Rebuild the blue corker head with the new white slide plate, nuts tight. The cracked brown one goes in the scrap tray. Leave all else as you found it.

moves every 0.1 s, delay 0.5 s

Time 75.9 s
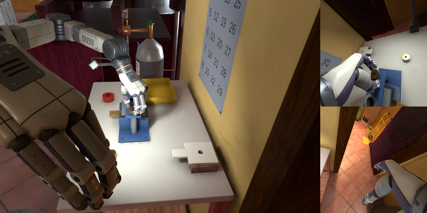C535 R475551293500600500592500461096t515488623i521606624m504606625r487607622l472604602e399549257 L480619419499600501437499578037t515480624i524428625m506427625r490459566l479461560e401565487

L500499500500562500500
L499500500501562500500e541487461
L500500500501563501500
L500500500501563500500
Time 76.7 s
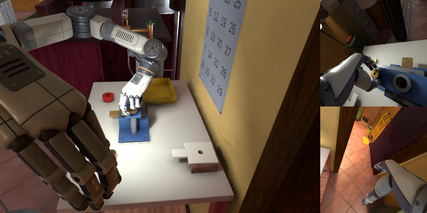C535 R475551293500600500592500461096t515488623i521606624m504606625r487607622l472604602e399549257 L480619419501600499574500567037t515480624i524428625m506427625r490459566l479461560e431555469

L500500501501506500500t500496500i500504500m500504500
Lt500502500i500504500m500499500
Li500504500
L500500500t501488497i499504499m500504498r500500499l500500499
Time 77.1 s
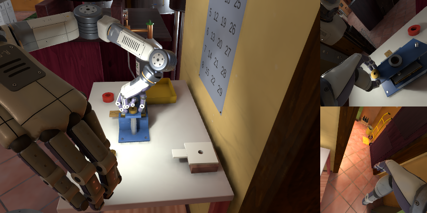C535 R475551293500600500592500461096t515488623i521606624m504606625r487607622l472604602e399549257 L480619419500600499600500492036t515479624i524428625m506428625r490459566l479461560e441552457

Lt502474492i498510497m499512496r500500497l500500497
L501500500500492500500t502477493i498508497m499510496l501500497e499499501
L500500500500471500500t502480494i499509497m499509497r500500497
L499500500500451499500t503476492i498511496m500510496r500500497l501499498e489504517
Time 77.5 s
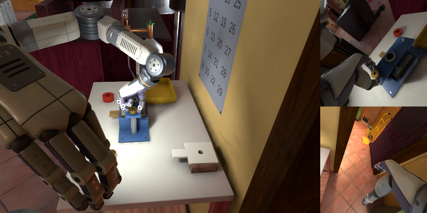C535 R475551293500600500592500461096t515488623i521606624m504606625r487607622l472604602e399549257 L480619419500600500596500472028t515476625i524434625m507433625r490459566l479461560e442552455

L499500500499440500500t503475491i498513496m500511495l500500498
L500499500499438500500t503472490m500512495r499500497l500500498
L500500500499438500500t503469488i498515495m499514495r499500497l500500498e470507535
L500500500500438500500l500499498
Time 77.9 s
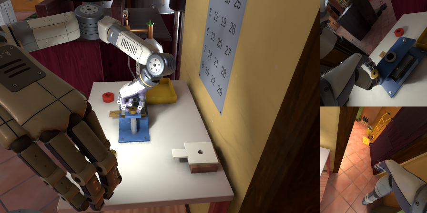C535 R475551293500600500592500461096t515488623i521606624m504606625r487607622l472604602e399549257 L480619419500600500598500478024t515473624i524434625m506434624r490459563l479461557e442552455

L499500500500438500500t503473490i498513496m500512495r500499497l500499498
L500500500500438500500t502475492i498512497m500511496l500499498
L500500500500439500500t502474491i498512496l500499498
L500500500500440499500t502475491r500499499
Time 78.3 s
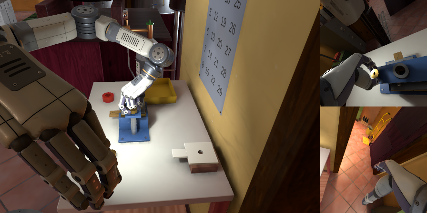C535 R475551293500600500592500461096t515488623i521606624m504606625r487607622l472604602e399549257 L480619419500600500585500553023t515473624i523435625m506435624r490460560l479460555e436554464

L500500499500443499500t502478493i499510497m500509496r500499499
L500500499500446500500i499511497m500510496
L501500500499450500500t502479493i499510497m500509496r500499499e473511510
L501500500499452500500t503476492i498511497m500511496
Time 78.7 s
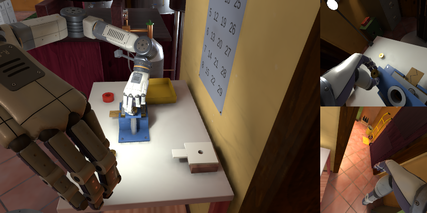C535 R475551293500600500592500461096t515488623i521606624m504606625r487607622l472604602e399549257 L480619419500600500520500598023t515473624i523435625m506435624r490459557l478459552e420558478

L501500500500454500500t503474491i498512496m499512495
L501500500500454500500t503477493i498510497m499510496
L501500500500454500500t503473491i498512496m499512495
L501500500500452500500t504469488i498515495m500514494
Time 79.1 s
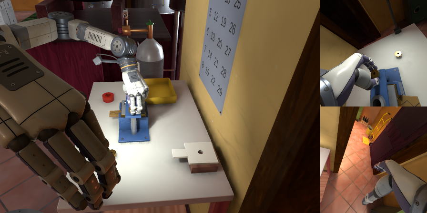C535 R474551293500600500592500461096t515488623i521606624m504606625r487607622l472604602e399549257 L480619419500600501448499586023t514473624i524435625m506435624r490458556l478458551e404564486

L501500500500448500500t504468487m500515494
L501500500500444500500t504470488m500514494
L501500500501441500500t504468488m500515494
Re500500500 L501500500501439500500e556479464
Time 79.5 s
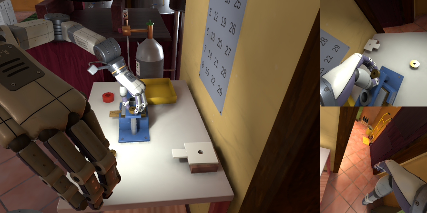C535 R475551293500600500592500461096t515488623i521606624m504606625r487607622l472604602e399549257 L480619419500600500409500541023t514473624i524435625m506435624r490457556l478458551e399566488

L501500500501437500500t504470488i497514495m499514494
L501500501501438500500t504472490i497513496
L501500501500437501500t504473490i498512496m499513495e542488458
L500500501500437501500t504474491i498511496
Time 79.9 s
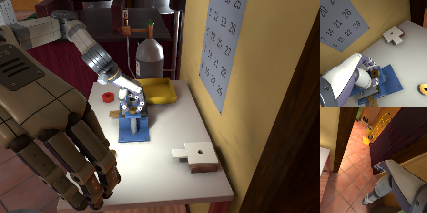C535 R475551293500600500592500461096t515488623i521606624m504606625r487607622l472604602e399549257 L480619419500600499404500474023t514472624i524435625m506435624r490457556l478458551e409562484

L500500501500437501500m500512495e527494467
L500500501500446501500t502484495i499507498m500508497e519491474
L500500501500467501500t500497500i500501500m500501500
L499500500500495501500t500502500i500498500m500498500
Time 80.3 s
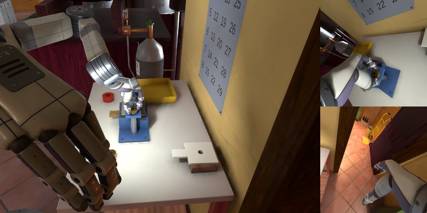C535 R475551293500600500592500461096t515488623i521606624m504606625r487607622l472604602e399549257 L480619419501600500452500412023t514473624i524435625m506435624r490457556l478458551e429556471

L499500500500527501500t500503500i500496500m499496500
L500500500500549500500t501506500i500493500m499493500r500501501l500501501
L500500501500560500500t501506499i500493500m500494500r500503503l500500503e476501530
L499500501500562500500t501503500i500496500m500497500r500502506l500501503
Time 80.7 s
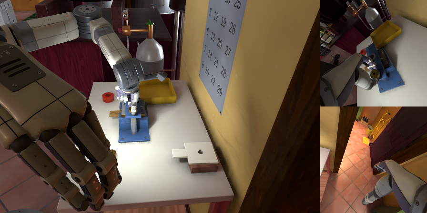C535 R475551293500600500592500461096t515488623i521606624m504606625r487607622l472604602e399549257 L480619419501600500525500403024t514473624i524435625m507434625r490457556l478458551e440553459

L499500500499561500500r500501504l501501506
L500500499499561500500r500500503l501502505
L500500500500561500500r500500502l500500503
L500499500500561499500t500499500r500500502l500500502
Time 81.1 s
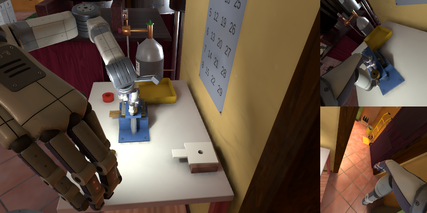C535 R475551293500600500592500461096t515488623i521606624m504606625r487607622l472604602e399549258 L480619419500600500488500401034t514478624i524430625m506429625r490458556l478459552e438552461

L500500500499559499500r500500502
L500500500499556499500r500500502
L501500501499551500500r500500502
L501500501499548500500r500500502l501501501
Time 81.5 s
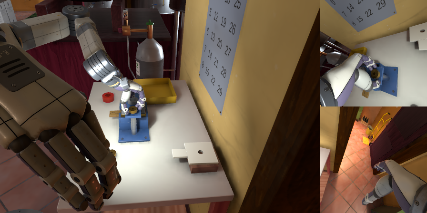C535 R475551293500600500592500461096t515488623i521606624m504606625r487607622l472604602e399549257 L480619419499600500419499441038t515480624i524427625m506427625r490460562l479461558e424556475

L501499501499546500500
L501499501499545500500
L501500501499545500500
L501500500499547500500
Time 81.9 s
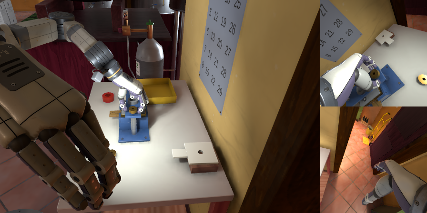C535 R474551293500600500592500461096t515488623i521606624m504606625r487607622l472604602e399549257 L480619419500600501401500514037t515479624i524427625m506427625r490460564l478460559e405564486

L501500500500550500500
L500500499500553500500
L500500499500557500500
L500500499499560500500
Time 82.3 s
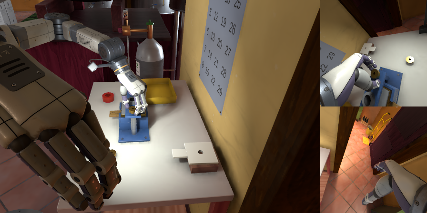C535 R475551293500600500592500461096t515488623i521606624m504606625r487607622l472604602e399549257 L480619419499600501426499568037t515479624i524427625m506427625r490460566l479461560e399565488

L500499499499562500500e547485467
L500500500500562500500
L500499500500562500500
L500500500501563500500
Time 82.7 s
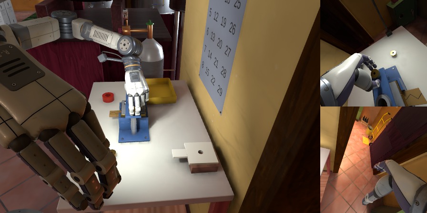C535 R475551293500600500592500461096t515488623i521606624m504606625r487607622l472604602e399549257 L480619419500600501483499599037t515479624i524427625m506427625r490460566l479461560e408562485

L500500500501563500500e534489462
L500501500501562500500
L500500500501562500500e521489471
L500501500501553500500t500491500i500508500m500508500
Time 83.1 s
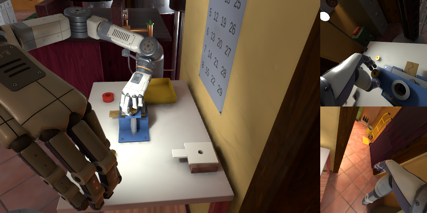C535 R475551293500600500592500461096t515488623i521606624m504606625r487607622l472604602e399549257 L480619419501600500559500580037t515479624i524427625m506427625r490460566l479461560e425557474

L500500501501533500500t501494499i499502500m500502500l500500499
L500500501501513500500t500499500i500501500
Lt500502500i500504500m501504500
Li500503501m500504501
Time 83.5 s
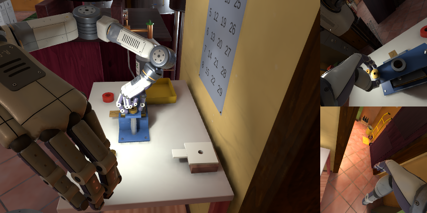C535 R475551293500600500592500461096t515488623i521606624m504606625r487607622l472604602e399549257 L480619419500600499599500511037t515479624i524427625m506427625r490460566l479461560e438554461

Lt500501500i500504500
Lt500498500i500501500m500501500
Lt502482496i499508498m500508497r500499498l500499499
Lt503469489i498515495m500515493r500500497l500500497
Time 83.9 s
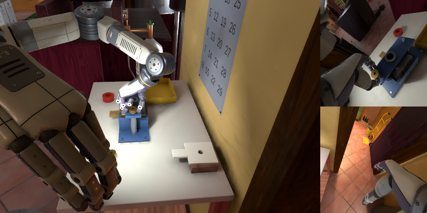C535 R475551293500600500592500461096t515488623i521606624m504606625r487607622l472604602e399549257 L480619419500600500596500472031t515475624i524430625m506430625r490460566l479461559e442553456

L500500500500499500500t503469488i498516495m499516493l501500497
L500500500500482500500t503468487i497517494m499518492r500500497l501500497
L500500500500460500500i497517494r500500497l501499498e493502511
L500500500500443500500t504468487l500500498
L500500500500439500500t503469488r500500497l500500498
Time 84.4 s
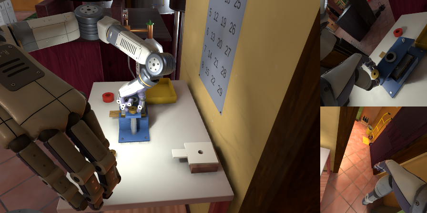C535 R475551293500600500592500461096t515488623i521606624m504606625r487607622l472604602e399549257 L480619419500600500596500472025t515474624i524434625m506433625r490460565l479461559e442553456

L500500500500438500500t503471489i498516495m499516494l500500498
L500500500500438499500t503472490i498515495m500515494r500499497l500499498e466508537
L500500500500438499500t503474490i497514495m500514494l500499498
L500500500500439500500t502476492i497513496m500513495
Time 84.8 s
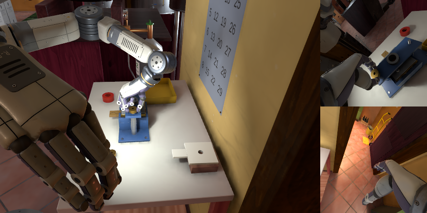C535 R475551293500600500592500461096t515488623i521606624m504606625r487607622l472604602e399549257 L480619419500600500600500495022t515472624i524435625m506434625r490460561l479461555e441553458

L500500500499438500500t502477492i497512496m499512495r499499499l500499499
L500500500499438500500t502478493i498511497
L500500500499441499500r499499499l500499499
L500500500500445500500r500499499
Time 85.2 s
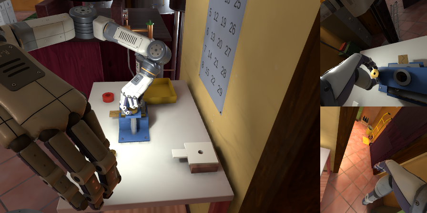C535 R475551293500600500592500461096t515488623i521606624m504606625r487607622l472604602e399549257 L480619419500600501572500569022t515472624i525435625m505435625r491460559l479460553e431556469

L500500500500449500500t502477492i498512496e469513512
L501500500500451500500t503476492r500499499
L500500500499453500500t503475491i497513496m500513495
L500500500500453500500t503473491i497514496m500514495
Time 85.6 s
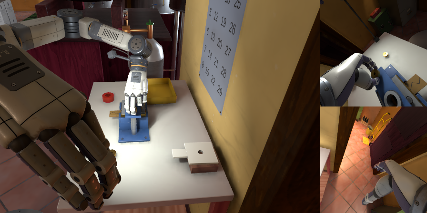C535 R475551293500600500592500461096t515488623i521606624m504606625r487607622l472604602e399549257 L480619419500600501499499600023t515472624i524435625m505434625r490459557l478459551e413561482

L500500500500453500500t503473490
L501500500500452500500m501514494
L501500500500448500500t503475491
L501500500500445500500t503477492i498513496m500513495
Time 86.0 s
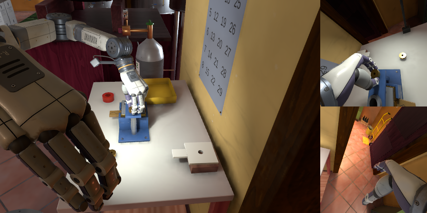C535 R475551293500600500592500461096t515488623i521606624m504606625r487607622l472604602e399549258 L480619419500600501436499577022t514472624i524435625m505434625r490458556l478458551e401566487

L501500500501442500500
L500500500501440500500t503478493i498511496m499512495e553481467
L500500500501438500500t503479493
L501500501501438501500e552480457
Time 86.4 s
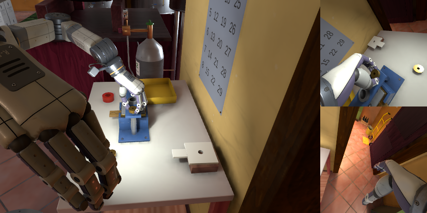C535 R475551293500600500592500461096t515488623i521606624m504606625r487607622l472604602e399549258 L480619419500600500403500526022t514472624i524435625m505434625r490457556l478458551e401565487

L500500501501438501500
L500500500500437501500t504476492i498512496m500513495
L500500500500438501500t504473491i498513496m500514495e529495466
L500500500500440501500t504472490i498514495m500514494e523490470
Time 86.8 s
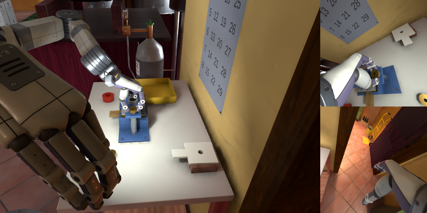C535 R475551293500600500592500461096t515488623i521606624m504606625r487607622l472604602e399549258 L480619419500600499412500453023t514472624i524435625m505434625r490457556l478458551e417560480

L500498500501458501500
L500497500500479501500t503473490
L500494500i497513496m500513495
L500491500e498492501
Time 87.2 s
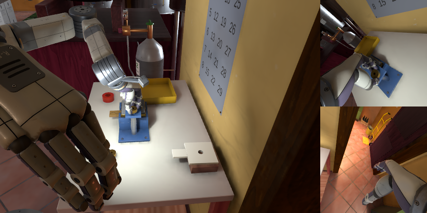C535 R475551293500600500592500461096t515488623i521606624m504606625r487607622l472604602e399549257 L480619419501600500473500404023t514473624i524435625m505435625r490457556l478458551e434555466

L500492500e499490499
Lt503474491e500491498
L500498500
Lt502475492
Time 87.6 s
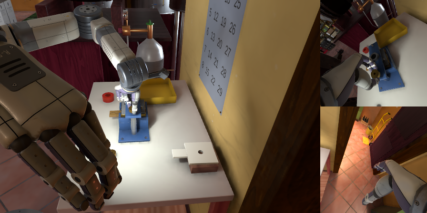C535 R475551293500600500592500461096t515488623i521606624m504606625r487607622l472604602e399549257 L480618419500600500530500405022t515472624i524436625m505435625r490457556l478458551e441553458

Lt502476492i498513496m501512495
hold
Lt502477492i498512496
hold
